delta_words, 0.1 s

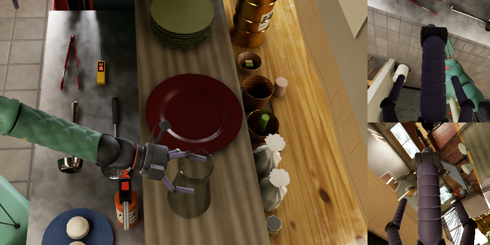R 113 1035 525, 97 24 -6, -24 97 1, 102. L -415 976 1067, 0 100 0, 77 0 -64, 102. Camera 1235, 6 84 54, 100 -7 0

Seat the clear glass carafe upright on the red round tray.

R right 9 tipaway 0 close 31 L right 0
